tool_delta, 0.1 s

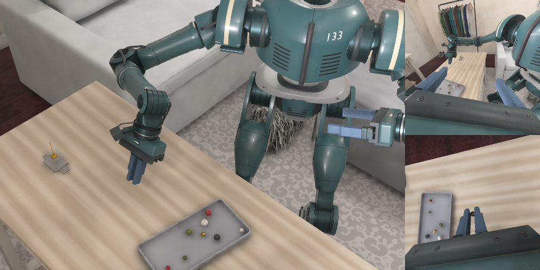R -172 979 844, -27 90 -33, -76 1 65, 10. L 313 784 846, -87 24 43, 49 33 80, 110. Base. Camera 1119, 0 70 71, 100 0 0

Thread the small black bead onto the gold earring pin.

R504556502491500517497 B500500500
